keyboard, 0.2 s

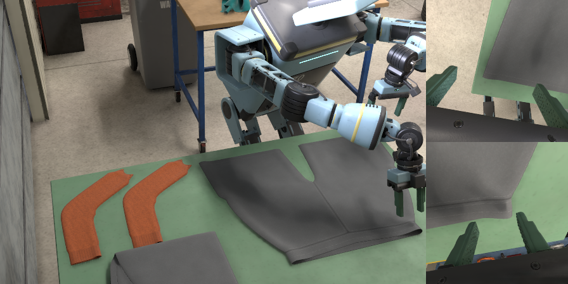R 544 1028 1097, 11 93 -36, 95 0 30, 55. L 564 980 1507, -11 99 0, -94 -10 -34, 110. Base. Camera 1091, 0 59 81, 100 0 0

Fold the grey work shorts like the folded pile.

L> a11 f3 s2 e1 l3
